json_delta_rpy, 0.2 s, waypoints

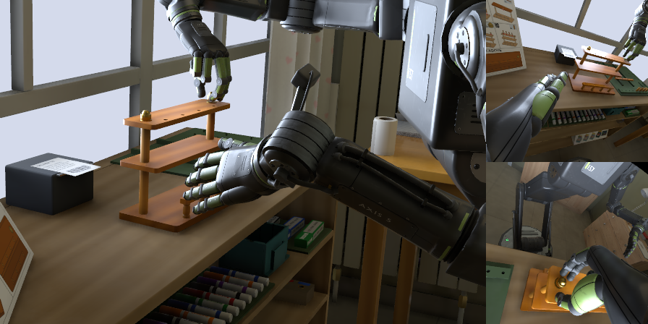R 443 -270 202, -1 0 -100, -68 73 0, 27, tips 14 26 125, 24 68 126, 6 67 125, -10 40 66, -21 39 60. L 336 202 158, -34 -75 -57, -93 37 7, 29, tips 56 -104 74, 27 -143 96, 4 -153 102, -18 -147 95, -40 -123 85. Base. Camera 371 1247 469, 0 -97 -26, -100 -1 6

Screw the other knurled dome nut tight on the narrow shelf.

{"right": {"position": {"x": -0.4, "y": -1.2, "z": -0.4}, "rotation": {"roll": -0.5, "pitch": 0.1, "yaw": 0.1}, "thumb": {"thumb_x": 0.1, "thumb_y": -0.1, "thumb_z": 0.0}, "index": {"index_x": 0.0, "index_y": 0.7, "index_z": 0.0}, "middle": {"middle_x": 0.0, "middle_y": 0.3, "middle_z": 0.0}, "ring": {"ring_x": -0.1, "ring_y": -0.1, "ring_z": -0.1}, "little": {"little_x": 0.4, "little_y": 0.1, "little_z": 0.1}}, "left": {"position": {"x": -0.7, "y": -0.7, "z": 0.4}, "thumb": {"thumb_x": 0.1, "thumb_y": 0.2, "thumb_z": 0.6}, "index": {"index_x": 0.0, "index_y": 0.0, "index_z": 0.7}, "middle": {"middle_x": -0.1, "middle_y": -0.1, "middle_z": -0.1}, "ring": {"ring_x": 0.1, "ring_y": 0.5, "ring_z": 0.9}, "little": {"little_x": -0.1, "little_y": -0.4, "little_z": -0.8}}, "base": {"forward": -0.1, "left": 0.0, "turn_left": 0.0}}
